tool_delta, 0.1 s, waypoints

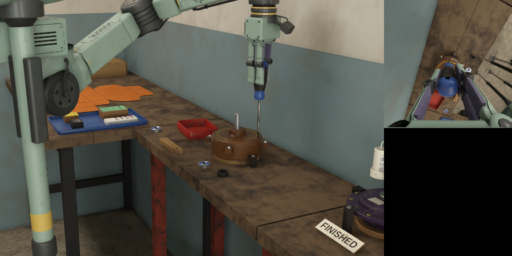R 177 244 1299, 0 100 0, -68 0 -73, 31. Base. Camera 1282, 0 28 96, 100 0 0

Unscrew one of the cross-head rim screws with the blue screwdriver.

R500500500500501500491 B500500500
